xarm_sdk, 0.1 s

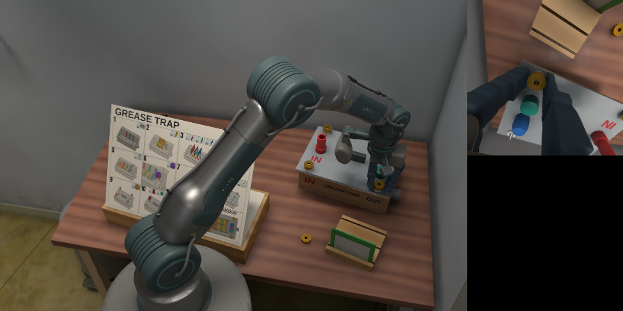R 239 -575 139, 1 -1 -100, 50 87 0, 27. Base. Camera -573 -78 1197, 69 -10 -72, -20 -98 -6
arm.set_servo_cartesian([238.8, -575.1, 139.1, -179.9, 0.5, 150.2])
arm.set_gripper_position(258)
base.move(0.0, 0.0, 0.0)

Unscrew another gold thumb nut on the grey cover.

arm.set_servo_cartesian([231.8, -573.1, 139.7, -179.8, 0.2, 178.2])
arm.set_gripper_position(221)
